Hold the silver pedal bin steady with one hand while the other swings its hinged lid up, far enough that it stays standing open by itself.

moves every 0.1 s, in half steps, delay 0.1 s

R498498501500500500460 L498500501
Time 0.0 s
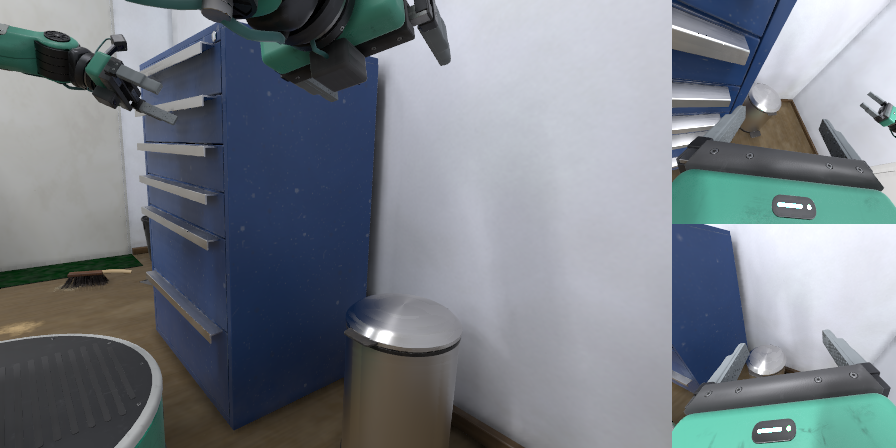C511 R510479354549518585586475456110e392455300 L416479443593537500516460410110e285447397

R499496509499502503460 L506502494499500496500
R496494520496502506460 L518506479499502492500
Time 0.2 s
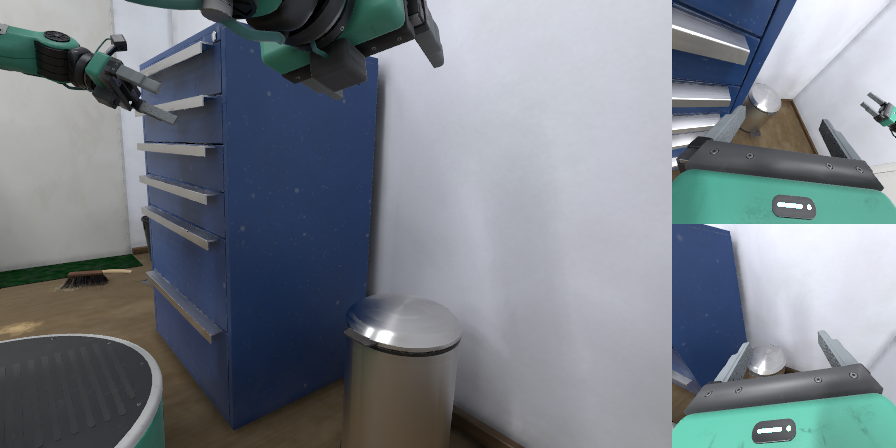C511 R510479354549518585586475456086e392455300 L416479442593537500516460410110e285447397

R496492531493504509460 L534512465502504487500
R496492537491506510460 L550514455502506480500
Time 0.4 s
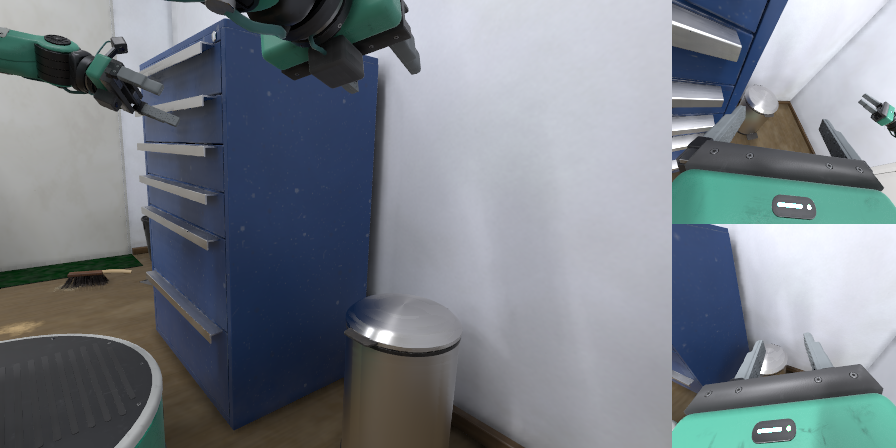C511 R510479356549521584586477456047e392454299 L419480439594533499514460410110e285448398

R496492542489506512463 L566518452503506478500
R494490544490506514500 L577520454505504479500
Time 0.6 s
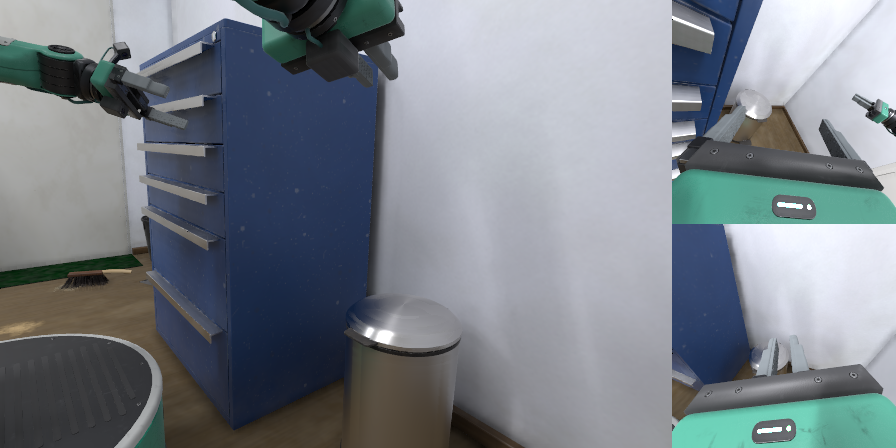C511 R510478360550526582586479454007e392453297 L425482434597526498509460409110e285451403

R494490542489508512500 L586520461508502480500
R495492540489508512500 L593520474511502483500
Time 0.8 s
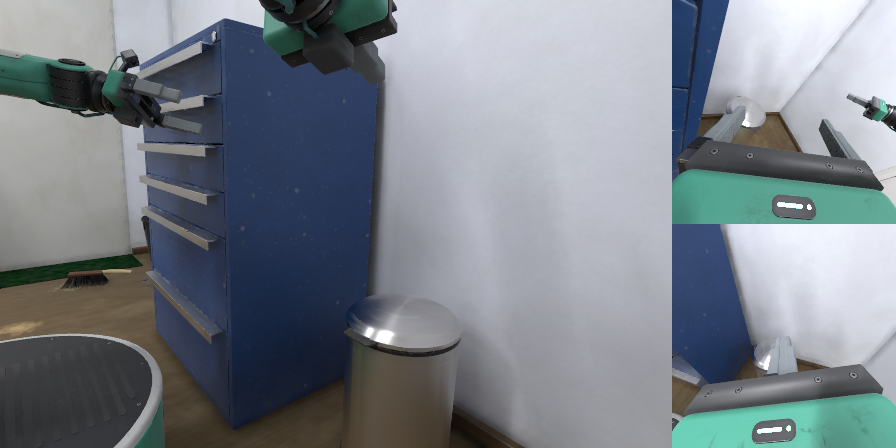C511 R509477366551533579586482452000e393451294 L437485428599517497504462408110e292459418

R494492538491506512500 L593520489513500489500
R496490537491506512500 L596518496514498491500
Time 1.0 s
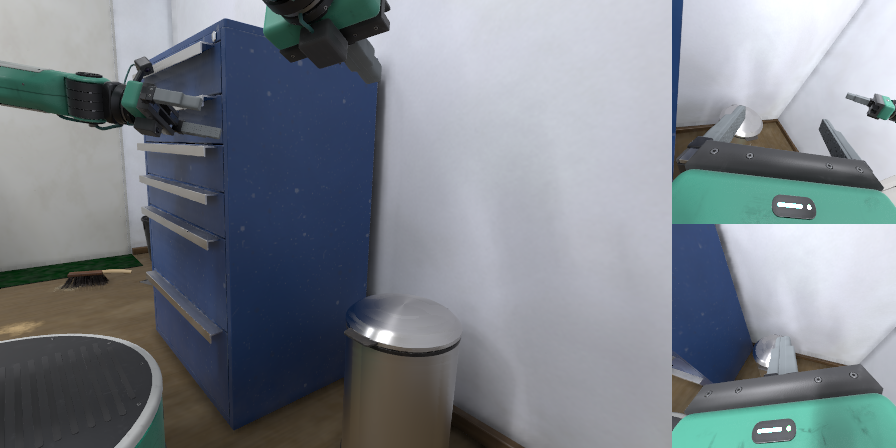C511 R509476370551538577586484451000e395451293 L447488427599513498503467406110e301464430

R494490536491506512500 L598518502515498495500
R494490538491506512500 L594520509516496499500
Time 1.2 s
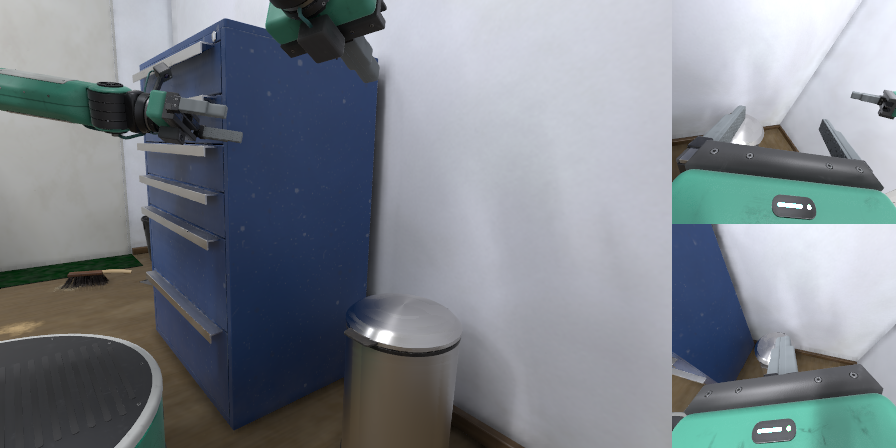C511 R509475373552542575585485450000e396451293 L455489427599510500503471404110e307466435

R493490541489506512500 L589516511518494502500
R492490543488506513500 L581516514517494507500
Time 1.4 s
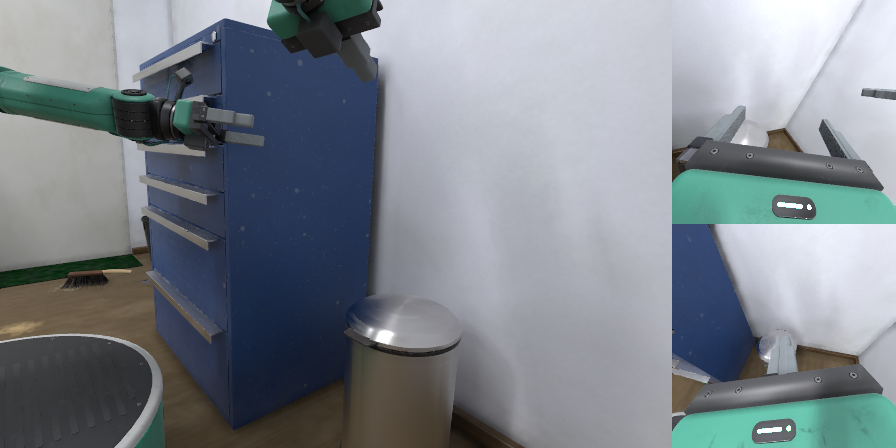C511 R508475377551547572585487448000e397453295 L466491428599510502505477403110e318468437

R491488548488508515500 L564516514513496508500
R491486552487510517500 L546512511509496507500
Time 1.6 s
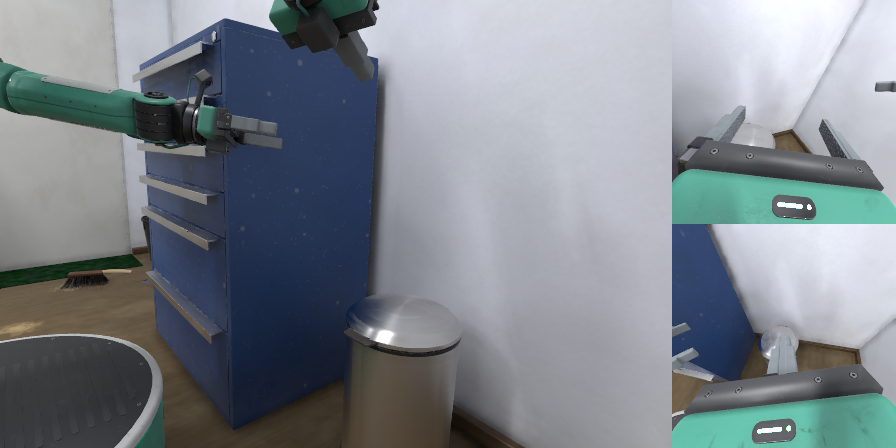C511 R507474382550553569584489447000e398456300 L474493430599512505507483402110e327468432

R493488541489508512500 L524508509506496506500
R496494518
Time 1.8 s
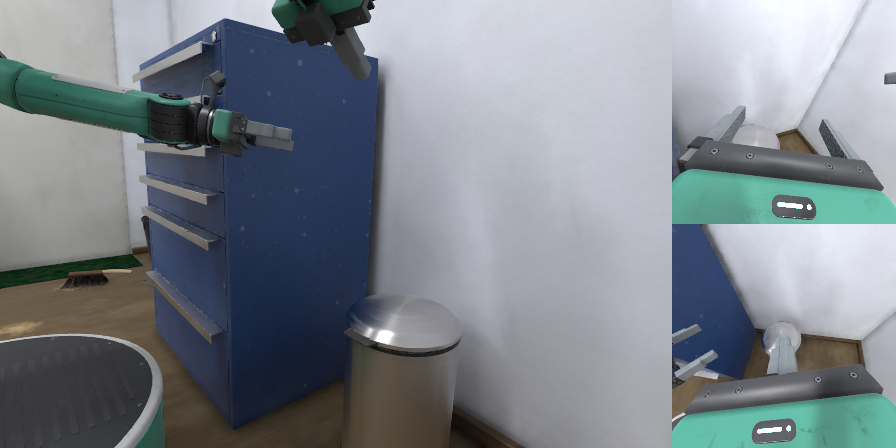C511 R507472388549559564582492444000e400459307 L479495431599515507509486401110e333467428

Le503502508
L497498499
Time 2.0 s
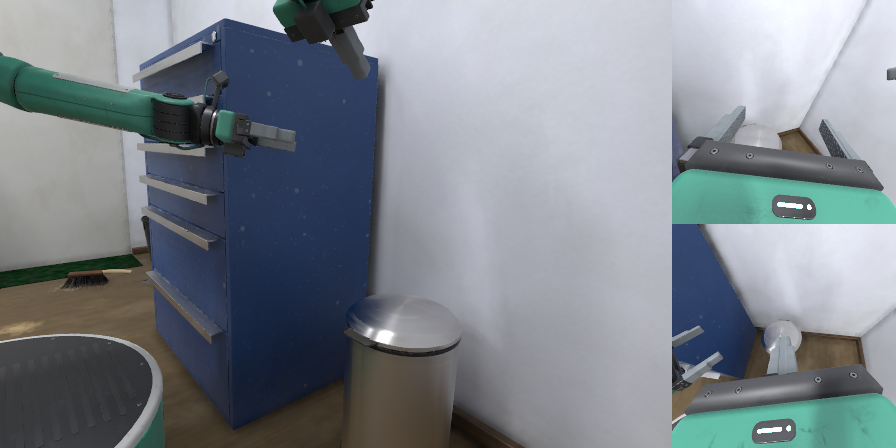C511 R507472389549560563582492443000e401461310 L479495431598516508510487401110e334466424

Le502506537
Le503506556
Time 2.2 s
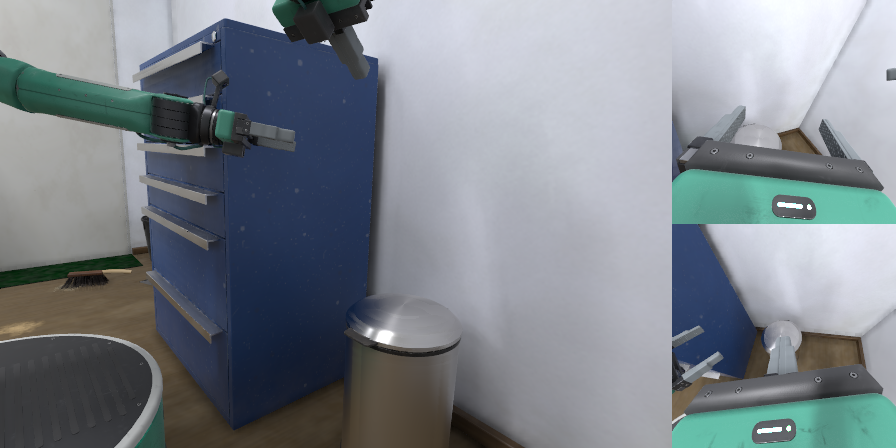C511 R507472389549560563582492444000e401461310 L479495431598516508510487401110e334466427

R498496501 L499498503e505506570
R495492521494504506500 L510502503503500501500e520502557
